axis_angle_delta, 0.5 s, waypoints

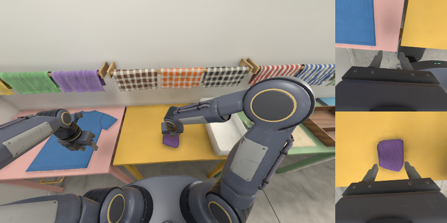R 386 -44 107, 21 0 -98, 0 -100 0, 76. L 290 360 172, -1 0 -100, 0 -100 0, 48. Base. Head -3 49. Camera 50 -3 691, 66 -3 -75, -5 -100 0

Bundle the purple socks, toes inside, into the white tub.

right position: 2.1 0.0 -7.7; rotation: 0.02 -1.00 0.01 11.8
left position: 0.0 0.0 0.0
base: 0.0 0.0 0.0
head: -0.1 0.0
